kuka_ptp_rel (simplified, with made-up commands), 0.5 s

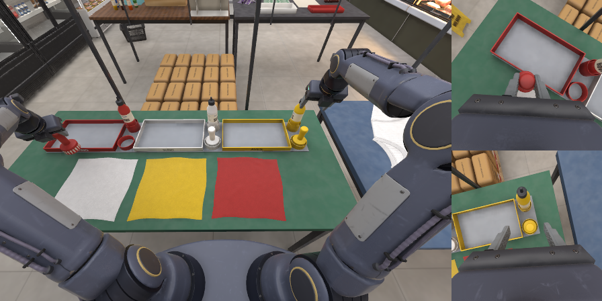R joints -8 23 -16 78 -16 53 5, 590 -324 221, 42 -6 -91, -14 -99 0, 72. L joints 39 28 -3 69 -6 39 -16, 519 634 141, 46 25 -85, 46 -89 -1, 31. Torso joints 441. Base. Head 0 52. Camera 48 1 648, 61 0 -79, 0 -100 0

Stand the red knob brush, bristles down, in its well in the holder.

R: PTP_REL {A1 -2.51, A2 -9.50, A3 -0.37, A4 7.92, A5 -2.27, A6 8.15, A7 1.09}
L: PTP_REL {A1 -15.09, A2 -2.41, A3 -3.24, A4 9.94, A5 -8.07, A6 -4.40, A7 11.61}
L: GRIP(24.7)
